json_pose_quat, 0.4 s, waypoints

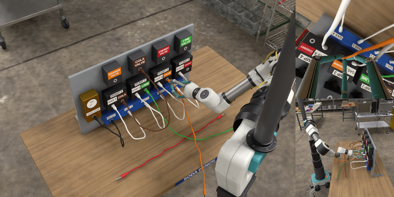R 571 -445 172, 87 -28 -41, 31 95 0, 7, tips 0 -14 198, 6 7 198, -6 3 196. Base. Camera -151 703 1492, 42 -54 -73, -80 -60 -1
{"arm": {"position": [0.571, -0.445, 0.172], "rotation": [0.538, 0.129, 0.829, -0.085], "gripper": 0.007, "thumb": [0.000, -0.014, 0.198], "index": [0.006, 0.007, 0.198], "middle": [-0.006, 0.003, 0.196]}, "base": [0.000, 0.000, 0.000]}

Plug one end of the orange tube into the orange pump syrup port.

{"arm": {"position": [0.566, -0.444, 0.170], "rotation": [0.606, 0.127, 0.779, -0.099], "gripper": 0.005, "thumb": [0.000, -0.015, 0.198], "index": [0.007, 0.003, 0.197], "middle": [-0.005, 0.004, 0.196]}}
